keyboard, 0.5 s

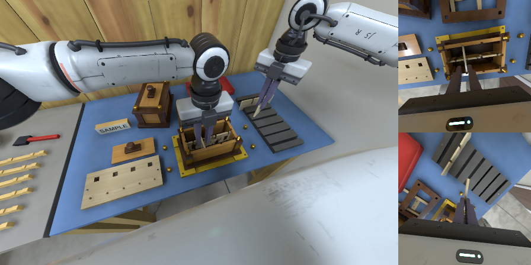R 229 334 373, -1 100 -1, 73 0 -68, 5. L 12 368 239, -1 100 -1, 95 1 30, 20. Base. Head -19 54. Camera 1340, 0 81 59, 100 0 0

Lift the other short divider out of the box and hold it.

R> d57 f71 w42 e27 x5 L> d4 f33
